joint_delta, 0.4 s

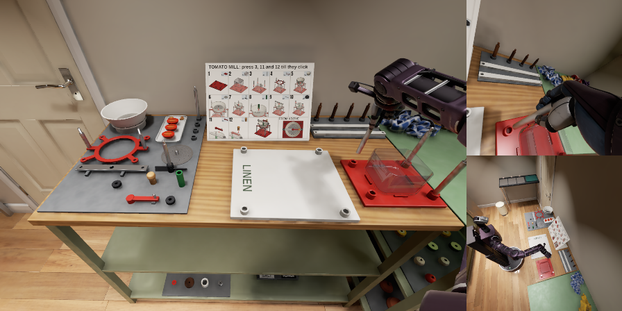R joints 112 62 -118 60 68 -66 64, 554 -560 185, 3 -4 -100, 50 -86 5, 6, tips 12 30 104, 21 48 105, 5 47 105, -9 36 47, -18 35 43. Torso joints 662. Base. Head -14 41. Camera 133 -24 532, 73 -18 -66, -24 -97 0

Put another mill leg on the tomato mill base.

R475505501509491520520494t501513495i497491496m500495498r500500500l500500500 B500500500
